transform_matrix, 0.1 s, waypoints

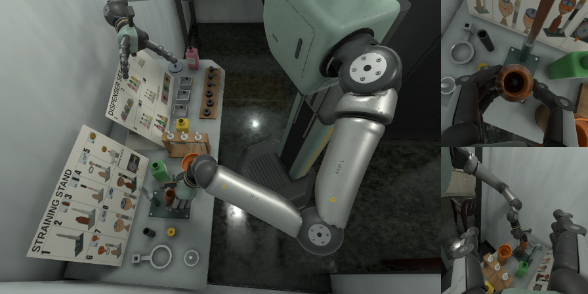R 510 -121 1296, -18 98 -11, 92 21 33, 126, tips 0 -75 145, 23 74 147, 0 74 147, -23 74 147. L 605 164 959, 57 -9 -82, -17 -99 -1, 49, tips 0 34 145, 23 -27 146, 0 -33 147, -23 -28 146. Base. Camera 500 471 1794, -13 -45 -88, -92 38 -6
right matrix: -0.348 0.920 -0.179 0.510 0.042 0.207 0.978 -0.121 0.937 0.333 -0.111 1.296; gripper: 0.126; thumb: 0.000 -0.075 0.145; index: 0.023 0.074 0.147; middle: 0.000 0.074 0.147; ring: -0.023 0.074 0.147
left matrix: 0.804 -0.171 0.569 0.605 -0.146 -0.985 -0.089 0.164 0.576 -0.012 -0.817 0.959; gripper: 0.049; thumb: 0.000 0.034 0.145; index: 0.023 -0.027 0.146; middle: 0.000 -0.033 0.147; ring: -0.023 -0.028 0.146
base: 0.000 0.000 0.000

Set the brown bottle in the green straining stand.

right matrix: -0.349 0.920 -0.179 0.510 0.043 0.206 0.978 -0.120 0.936 0.333 -0.111 1.296
left matrix: 0.802 -0.171 0.572 0.605 -0.145 -0.985 -0.091 0.163 0.579 -0.009 -0.815 0.952; gripper: 0.035; thumb: 0.000 0.010 0.138; index: 0.023 -0.017 0.143; middle: 0.000 -0.018 0.144; ring: -0.023 -0.016 0.143
